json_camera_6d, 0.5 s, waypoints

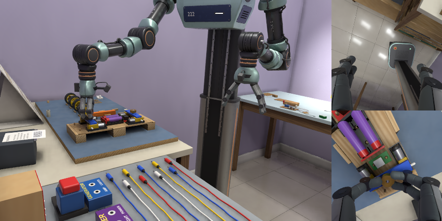R -287 29 966, -4 96 27, 9 28 -96, 15, tips 0 -17 129, 12 15 130, -12 15 130. L 292 -17 974, -4 96 26, -81 -19 56, 126, tips 0 75 145, 12 -74 147, -12 -74 147. Base. Camera 379, 4 -96 -27
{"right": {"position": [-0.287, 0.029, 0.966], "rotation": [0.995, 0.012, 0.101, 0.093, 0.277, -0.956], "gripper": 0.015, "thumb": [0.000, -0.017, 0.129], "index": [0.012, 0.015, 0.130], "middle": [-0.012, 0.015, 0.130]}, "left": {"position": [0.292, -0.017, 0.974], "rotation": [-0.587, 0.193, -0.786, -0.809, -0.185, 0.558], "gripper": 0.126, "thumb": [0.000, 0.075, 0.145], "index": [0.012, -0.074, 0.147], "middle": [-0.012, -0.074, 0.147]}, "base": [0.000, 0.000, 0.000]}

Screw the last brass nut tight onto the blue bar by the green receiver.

{"right": {"position": [-0.287, 0.028, 0.964], "rotation": [0.500, 0.251, -0.829, -0.865, 0.105, -0.490], "gripper": 0.000, "thumb": [0.000, -0.001, 0.118], "index": [0.012, 0.001, 0.123], "middle": [-0.012, 0.000, 0.122]}, "left": {"position": [0.291, -0.017, 0.974], "rotation": [-0.587, 0.193, -0.786, -0.809, -0.184, 0.559], "gripper": 0.126, "thumb": [0.000, 0.075, 0.145], "index": [0.012, -0.074, 0.147], "middle": [-0.012, -0.074, 0.147]}, "base": [0.000, 0.000, 0.000]}
